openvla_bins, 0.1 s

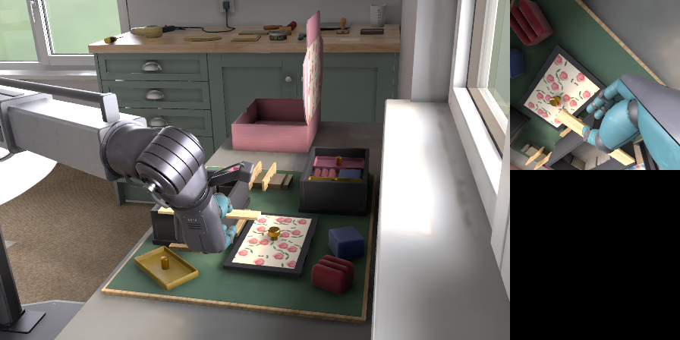R -46 82 879, 24 -9 97, -1 100 10, 20, tips 15 30 122, 24 65 123, 6 65 123, -9 32 78, -19 32 71. Base. Camera 502, -4 -92 -38

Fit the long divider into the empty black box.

129 128 133 128 128 128 55 128 128 128 128 128 128 128 128 128 128 128 128 128 128 128 128 128 128
